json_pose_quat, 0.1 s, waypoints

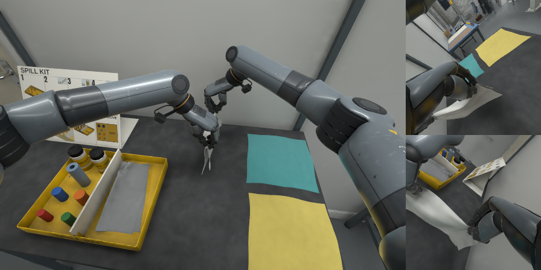R 716 -98 153, 1 1 -100, 25 97 1, 0, tips 17 38 122, 24 51 124, 6 47 124, -13 48 121. L 547 -45 154, 0 0 -100, 24 97 0, 0, tips 18 -52 121, 25 -67 123, 6 -57 125, -14 -58 121. Base. Head -5 46. Camera 131 -7 622, 69 -6 -72, -8 -100 0
{"right": {"position": [0.716, -0.098, 0.153], "rotation": [0.005, 0.126, 0.992, 0.003], "gripper": 0.000, "thumb": [0.017, 0.038, 0.122], "index": [0.024, 0.051, 0.124], "middle": [0.006, 0.047, 0.124], "ring": [-0.013, 0.048, 0.121]}, "left": {"position": [0.547, -0.045, 0.154], "rotation": [0.002, -0.122, -0.993, 0.000], "gripper": 0.000, "thumb": [0.018, -0.052, 0.121], "index": [0.025, -0.067, 0.123], "middle": [0.006, -0.057, 0.125], "ring": [-0.014, -0.058, 0.121]}, "base": [0.000, 0.000, 0.000], "head": [-0.081, 0.800]}

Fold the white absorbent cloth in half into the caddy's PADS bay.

{"right": {"position": [0.716, -0.098, 0.169], "rotation": [0.005, 0.126, 0.992, -0.003], "thumb": [0.021, 0.063, 0.110], "index": [0.023, 0.035, 0.116], "middle": [0.006, 0.038, 0.119]}, "left": {"position": [0.546, -0.044, 0.171], "rotation": [0.000, -0.122, -0.993, -0.001], "thumb": [0.020, -0.069, 0.111], "index": [0.024, -0.058, 0.121], "middle": [0.006, -0.047, 0.121]}, "head": [-0.083, 0.800]}
